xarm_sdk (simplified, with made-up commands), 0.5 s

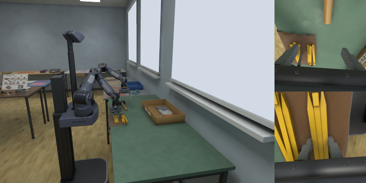R 347 -42 19, 0 0 -100, -100 -1 0, 35. L 464 170 141, 0 -39 -92, 100 1 -1, 100. Base. Camera 260 -1587 688, 19 95 -25, 98 -19 0
right.set_servo_cartesian([347.5, -41.9, 19.1, -179.8, -0.2, -89.3])
right.set_gripper_position(273)
left.set_servo_cartesian([463.8, 170.5, 141.4, -179.6, 22.9, 90.7])
left.set_gripper_position(773)
base.move(0.0, 0.0, 0.0)

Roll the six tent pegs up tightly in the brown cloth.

right.set_servo_cartesian([347.4, -42.0, 17.1, -179.8, 0.0, -89.3])
right.set_gripper_position(235)
